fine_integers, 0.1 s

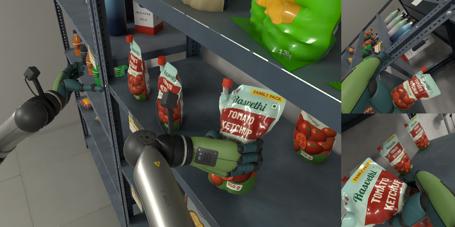R 653 77 1354, 86 41 -30, 44 -90 1, 54, tips 12 9 124, 20 81 125, 4 75 127, -12 91 122, -28 97 106. L 438 482 1356, 99 10 -5, 10 -99 2, 96, tips 15 36 106, 21 -130 107, 4 -130 108, -12 -131 104, -30 -124 85. Camera 301 -336 1800, 33 74 -59, 91 -42 -2
65303,7656,135413,-22882,-5344,-16748,5441,1200,871,12439,1994,8092,12548,363,7532,12747,-1246,9063,12179,-2767,9698,10614,43828,48151,135630,-22304,-1310,-21254,9600,1528,3630,10621,2097,-12961,10710,355,-12991,10815,-1220,-13102,10421,-3031,-12396,8475

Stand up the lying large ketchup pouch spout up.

65075,7755,135913,-22254,-4084,-18537,4032,1600,3071,12239,2094,7192,12448,363,6332,12447,-1248,8978,12190,-2767,9798,10614,43782,48150,135648,-22302,-1303,-21259,9600,1537,3634,10616,2092,-12906,10762,360,-13032,10880,-1203,-13060,10470,-3069,-12561,8362
